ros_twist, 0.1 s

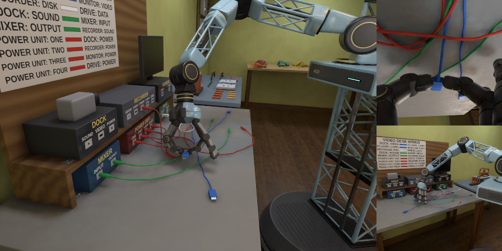R 755 166 44, -1 41 -91, -97 21 10, 14, tips 0 -22 158, 30 101 175, 0 15 161, -30 92 178. Camera 847 884 421, -12 -93 -35, -99 12 2

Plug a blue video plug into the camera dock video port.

twist: {linear: {x: 0.001, y: 0.001, z: 0.017}, angular: {x: 0.00, y: 0.00, z: 0.00}}
gripper: {position: 0.000}
thumb: {thumb_x: 0.000, thumb_y: 0.000, thumb_z: 0.000}
index: {index_x: 0.000, index_y: 0.000, index_z: 0.000}
middle: {middle_x: 0.000, middle_y: 0.000, middle_z: 0.000}
ring: {ring_x: 0.000, ring_y: 0.000, ring_z: 0.000}
